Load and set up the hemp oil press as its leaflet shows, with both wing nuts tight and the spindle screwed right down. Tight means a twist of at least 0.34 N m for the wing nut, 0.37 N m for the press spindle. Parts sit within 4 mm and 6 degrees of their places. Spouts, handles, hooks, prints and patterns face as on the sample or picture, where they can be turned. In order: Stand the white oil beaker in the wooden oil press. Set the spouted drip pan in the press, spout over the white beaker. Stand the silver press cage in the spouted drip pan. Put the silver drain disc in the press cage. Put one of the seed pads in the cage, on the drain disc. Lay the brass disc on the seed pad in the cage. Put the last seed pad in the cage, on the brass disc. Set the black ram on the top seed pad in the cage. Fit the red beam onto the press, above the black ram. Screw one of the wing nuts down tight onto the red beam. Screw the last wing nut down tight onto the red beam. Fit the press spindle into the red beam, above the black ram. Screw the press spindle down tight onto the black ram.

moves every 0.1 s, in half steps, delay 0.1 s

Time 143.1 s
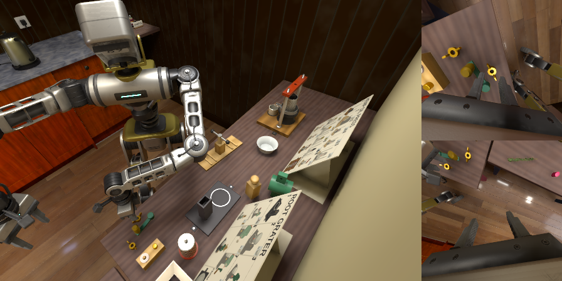C546 R371653308500600500490500400063e326603364 L419699343500600500477500597032e483641376

L500524500500578500500
L500528500499570502500
L500530500499554502500
L500532500500538500500
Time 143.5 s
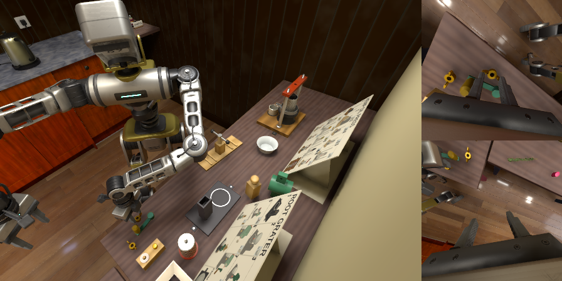C546 R371653308500600500490500400063e326603364 L419705343500600500532500595032e483640376

L499526502500520500500
L503534503503508499500
L503536503503502499500
hold
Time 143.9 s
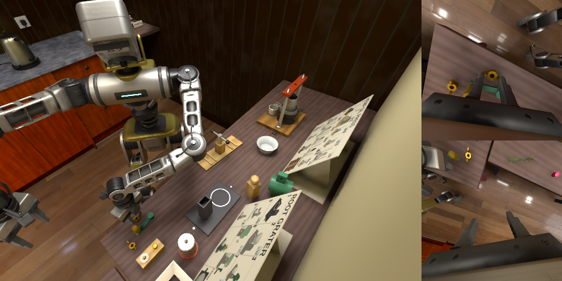C546 R371653309500600500490500400063e326603364 L418706343500600500545500589032e482640376

hold
L505538504500498500485
hold
hold
L506536502
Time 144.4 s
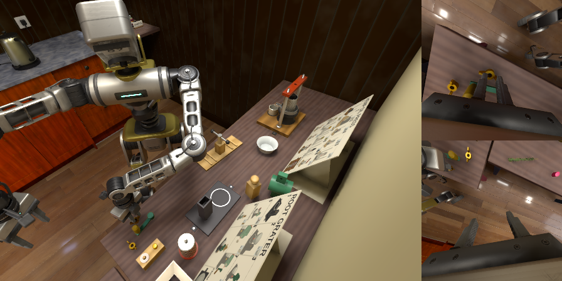C546 R371653309500600500490500400063e326603364 L418706343499600499545501589020e482640376

hold
hold
R519518500500502500497 L511522504
R541536503500506500500 L519506506
R559552506502510501494 L534480511e537494503
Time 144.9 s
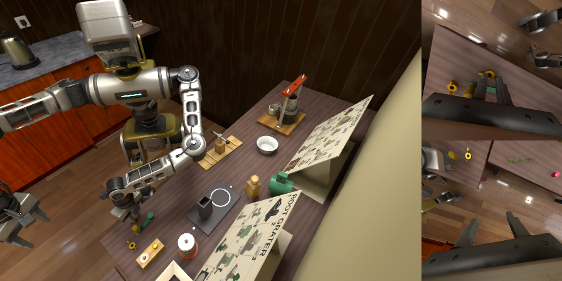C546 R373654309500600500489500401061e326603364 L418706343499600499545501589018e482640376

R572558512500512500488 L546446515e553482504
R579566515500512500500 L557426518500500500500
R584570514500512500495 L567420519503500499500
R584572512500514500500 L571420520
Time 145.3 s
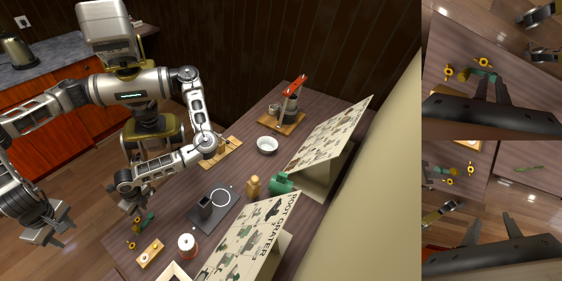C546 R388667311500600500481500402048e334608359 L428696346500600499545501589017e494637377

R584572514498514499494 L571420522
R584570514498512499500 L565428521
R580570513500512500496 L554440515
R568568511500510500500 L539458510
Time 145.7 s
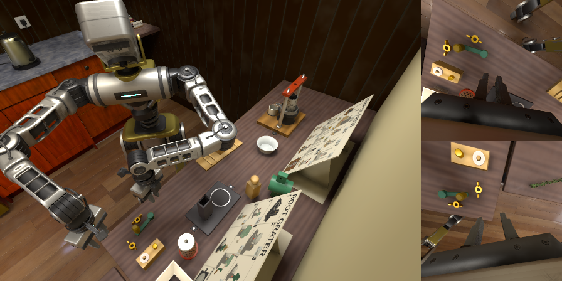C546 R404681314500600500472500404037e348615354 L441681350500600500545500589017e509628381

R552564508498508499500 L523474507
R534556505499506497500
R518546504 L502498501
R506532502
